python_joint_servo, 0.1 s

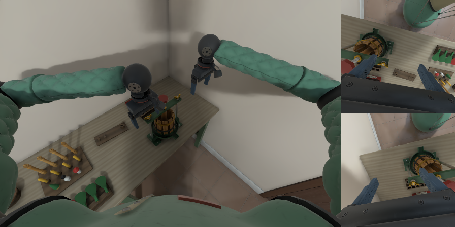R joints 68 45 -70 118 78 -100 25, 675 -151 391, 0 0 -100, -69 72 1, 100. L joints 70 44 -77 141 79 -100 137, 477 101 392, 0 0 -100, -69 73 0, 100. Torso joints 851. Base. Head 0 52. Camera 140 0 863, 61 0 -79, 0 -100 0
right.servo_j([1.188, 0.779, -1.220, 2.052, 1.360, -1.754, 0.443])
right.gripper.move(0.100)
left.servo_j([1.214, 0.776, -1.347, 2.455, 1.372, -1.745, 2.387])
left.gripper.move(0.100)
torso.move(0.851)
base.move(0.000, 0.000, 0.000)
head.move(0.001, 0.906)

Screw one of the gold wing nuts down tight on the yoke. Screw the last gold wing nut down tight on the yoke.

finish()
